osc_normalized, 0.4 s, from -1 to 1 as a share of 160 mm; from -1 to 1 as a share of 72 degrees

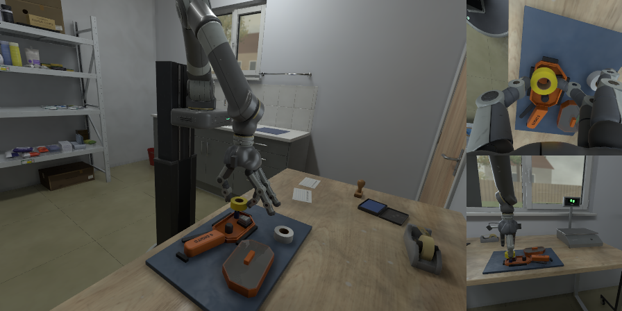R 466 -344 87, 1 0 -100, 100 3 1, 50, tips 0 -38 176, 30 112 168, 0 35 178, -30 112 167. Base. Camera 727 -925 406, -43 86 -27, 88 47 7

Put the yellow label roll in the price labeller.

[0.044, -0.431, -0.021, 0.005, 0.003, -0.029, 0.54, 0.000, 0.000, 0.000, 0.000, 0.000, 0.000, 0.000, 0.000, 0.000, 0.000, 0.000, 0.000, 0.000, 0.000, 0.000]
